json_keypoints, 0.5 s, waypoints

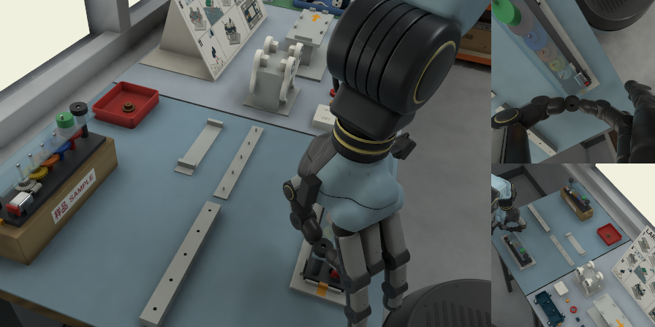R 552 233 67, 1 0 -100, -74 67 -1, 18, tips 0 -23 157, 30 95 176, 0 18 159, -30 98 175. Camera 595 589 502, 15 -74 -66, -96 -26 8
{"arm": {"points": [551.0, 232.4, 187.0, 566.1, 219.6, 67.1, 537.8, 245.5, 66.9], "thumb": [0.0, -23.5, 157.3], "index": [30.3, 94.7, 176.1], "middle": [0.0, 18.2, 159.5], "ring": [-30.3, 97.9, 175.4]}}

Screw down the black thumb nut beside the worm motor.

{"arm": {"points": [552.2, 233.6, 186.7, 551.1, 222.0, 66.7, 555.2, 244.9, 66.7], "thumb": [0.0, -17.4, 155.0], "middle": [0.0, 7.3, 155.0], "ring": [-30.3, 97.4, 175.6]}}
